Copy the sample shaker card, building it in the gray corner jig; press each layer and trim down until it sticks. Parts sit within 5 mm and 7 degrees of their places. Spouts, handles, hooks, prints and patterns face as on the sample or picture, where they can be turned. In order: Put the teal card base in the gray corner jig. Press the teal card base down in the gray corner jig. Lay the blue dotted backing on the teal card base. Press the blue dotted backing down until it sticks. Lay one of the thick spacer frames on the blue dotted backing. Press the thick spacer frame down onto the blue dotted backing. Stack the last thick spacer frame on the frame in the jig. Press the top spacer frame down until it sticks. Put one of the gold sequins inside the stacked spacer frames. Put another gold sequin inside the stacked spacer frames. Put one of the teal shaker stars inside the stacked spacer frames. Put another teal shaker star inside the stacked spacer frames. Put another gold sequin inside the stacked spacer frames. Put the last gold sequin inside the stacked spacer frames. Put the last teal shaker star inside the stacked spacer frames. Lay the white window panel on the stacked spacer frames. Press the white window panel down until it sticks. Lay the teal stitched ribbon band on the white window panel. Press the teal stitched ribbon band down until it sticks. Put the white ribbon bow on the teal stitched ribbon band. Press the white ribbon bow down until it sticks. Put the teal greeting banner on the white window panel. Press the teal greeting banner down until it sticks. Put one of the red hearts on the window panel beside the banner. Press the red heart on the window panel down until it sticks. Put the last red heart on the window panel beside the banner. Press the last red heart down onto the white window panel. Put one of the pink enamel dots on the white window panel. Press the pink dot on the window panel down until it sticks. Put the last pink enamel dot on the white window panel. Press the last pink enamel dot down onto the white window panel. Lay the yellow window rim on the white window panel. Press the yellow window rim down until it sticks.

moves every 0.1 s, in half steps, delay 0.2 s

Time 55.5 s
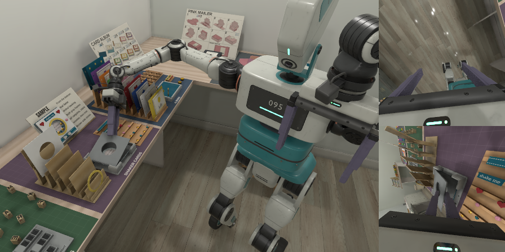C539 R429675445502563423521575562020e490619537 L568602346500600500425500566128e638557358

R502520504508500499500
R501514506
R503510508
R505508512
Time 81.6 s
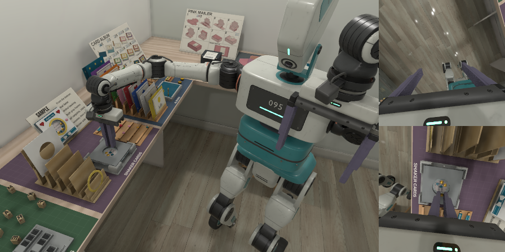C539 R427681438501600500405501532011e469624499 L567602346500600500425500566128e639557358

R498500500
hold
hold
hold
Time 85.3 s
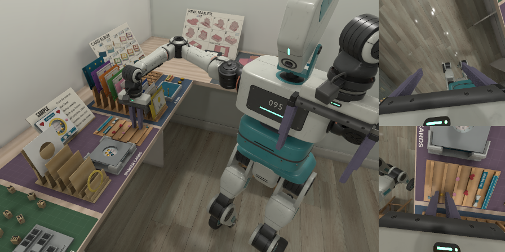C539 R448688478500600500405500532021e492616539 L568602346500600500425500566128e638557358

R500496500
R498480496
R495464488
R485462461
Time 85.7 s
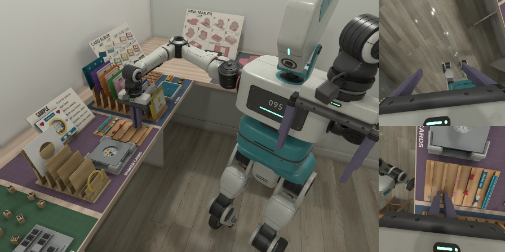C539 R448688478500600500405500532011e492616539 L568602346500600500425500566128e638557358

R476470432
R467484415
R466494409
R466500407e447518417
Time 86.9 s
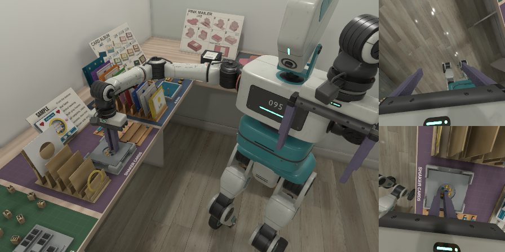C539 R432683434501600501405500532011e469625499 L568602346500600500425500566128e638557358

hold
hold
R500500502500500500509
hold
R500500500
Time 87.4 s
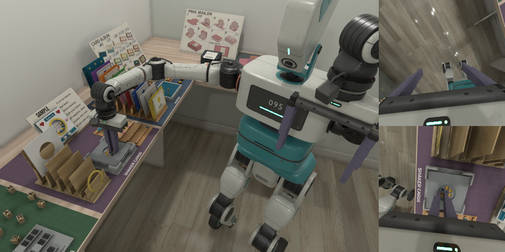C539 R432684434500600500405500532011e469626498 L568602346500600500425500566128e638557358

hold
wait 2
R500498502
R509488515
R519478532
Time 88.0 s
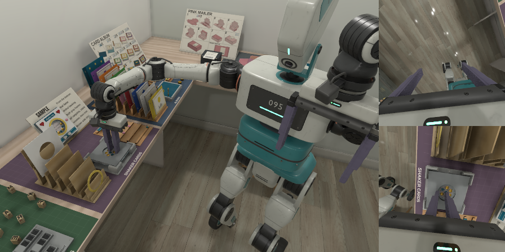C539 R432684434500600500405500532020e469626498 L568602346500600500425500566128e638557358

R533482555
R546492576
R553498587
R555500587
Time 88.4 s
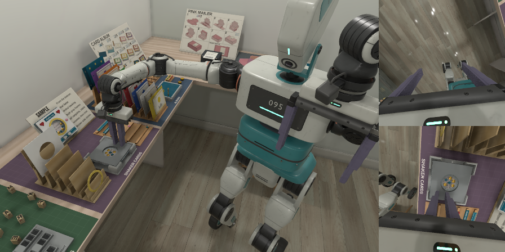C539 R437680443499600500405499532020e471624506 L568602346500600500425500566128e638557358

R555500587
R553500587
R553504585
R549510581e566482570
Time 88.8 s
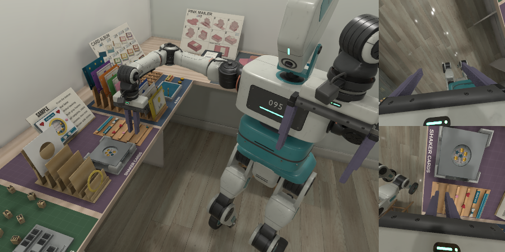C539 R449680462499600500405499532020e481621527 L568602346500600500425500566128e638557358

R535520559
R519526532
R509520515
R503508506
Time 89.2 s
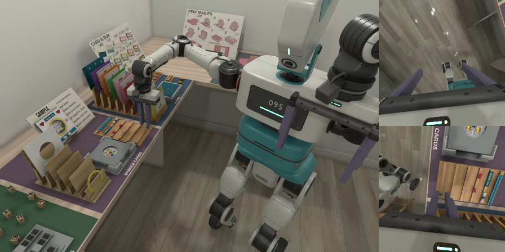C539 R458683477500600500405500532020e495616542 L568602346500600500425500566128e638557358

hold
R500502500
hold
hold
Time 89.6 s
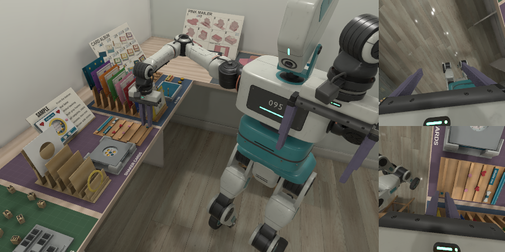C539 R459685478500600500405500532020e497616543 L568602346500600500425500566128e638557358

R500510500
R500520500500500500489
R500516500
R500506500
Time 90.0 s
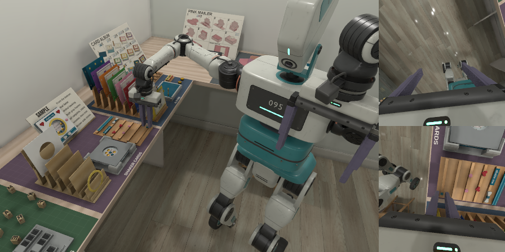C539 R459687478500600500405500532020e497616543 L568602346500600500425500566128e638557358

hold
R500498500
R496478496500500500497
R491460487500500500506
R471462459
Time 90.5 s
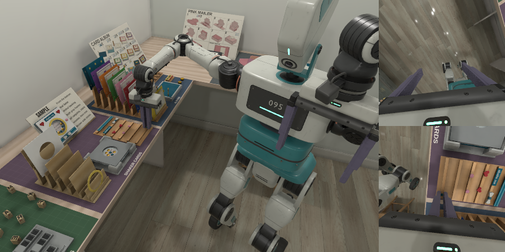C539 R459688478500600500405500532010e497615543 L568602346500600500425500566128e638557358

R452474434
R441488419
R439496414
R439500414
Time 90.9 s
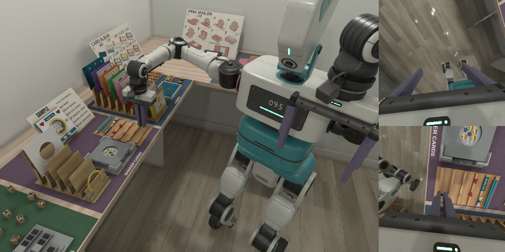C539 R453680470501600500405500532009e489618536 L568602346500600500425500566128e638557358

R439500414
R439502414
R441504419e466506411
R453514438
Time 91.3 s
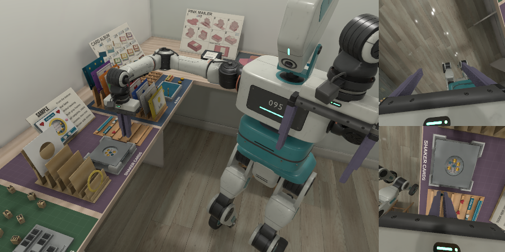C539 R439680451501600501405501532010e475624516 L568602346500600500425500566128e638557358

R469520461
R483516483
R494506495
hold
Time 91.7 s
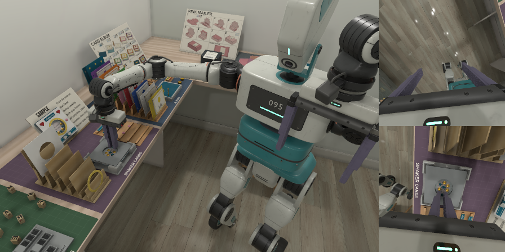C539 R430683437501600501405501532010e469625500 L568602346500600500425500566128e639557358

hold
R500500500500500500510
hold
hold
hold
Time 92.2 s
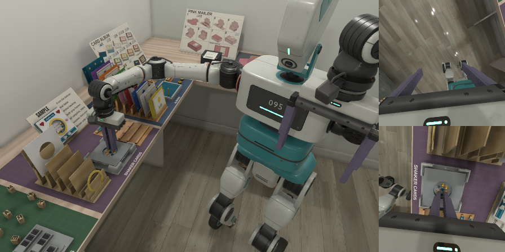C539 R429683437500600500405500532010e469625499 L568602346500600500425500566128e639557358

hold
hold
R498498500498500500500
R490492497490500503500
R480484494480502504500
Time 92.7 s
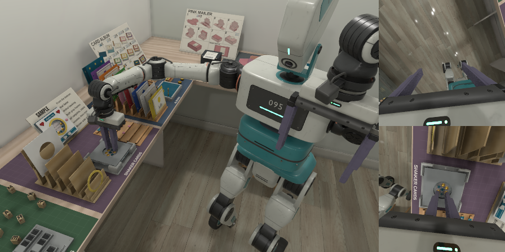C539 R429683437500600500405500532020e469625499 L568602346500600500425500566128e638557358

R470478493471504506500
R465474491465504505500
R465470489463504507500
R465470489463504507500
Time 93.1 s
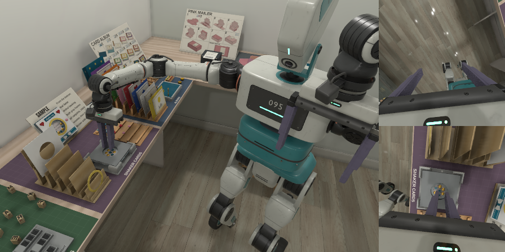C539 R425680436497599487406502533020e471625505 L568602346500600500425500566128e638557358

R465470489463504507500
R463472489463504507500
R463472489463504507500
R465470489463504507500
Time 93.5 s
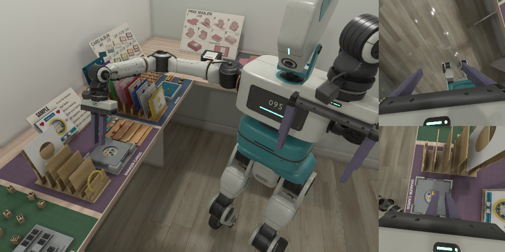C539 R417674433492591460406507535020e474624514 L568602346500600500425500566128e639557358

R465470489463504507500
R465470489461504507500
R465472489463504507500
R463472489463504509500
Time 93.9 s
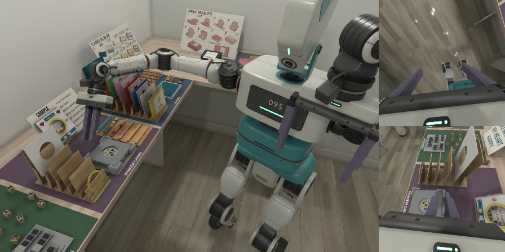C539 R409667431486576437407512535020e477624520 L568602346500600500425500566128e639557358

R463470487463504509500
R463470489463504507500
R465472489463504507500
R467472487463504507500
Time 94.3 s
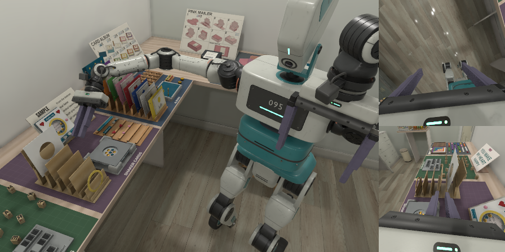C539 R401661428480555419407516534020e479625523 L568602346500600500425500566128e639557358

R471476489469504505500
R476482494478502504500
R488490497488500503500
R496494498494500501500
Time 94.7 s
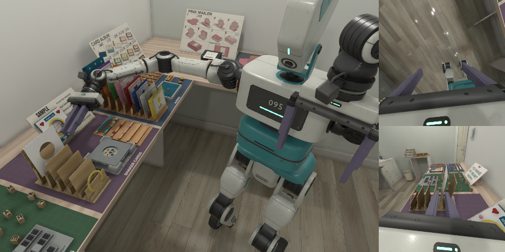C539 R394655426475531408407520532020e478628521 L568602346500600500425500566128e639557358

hold
hold
hold
R495502488
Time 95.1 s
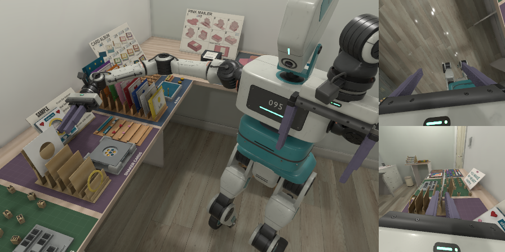C539 R392654426475525407407521531020e477630519 L568602346500600500425500566128e639557358

R490504473
R491506467
R490506471
R495502484
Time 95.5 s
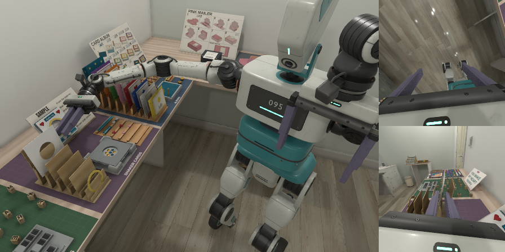C539 R391654422475525406407521530020e476631517 L568602346500600500425500566128e639557358

R498500496
hold
R500500500500500500480
hold
hold
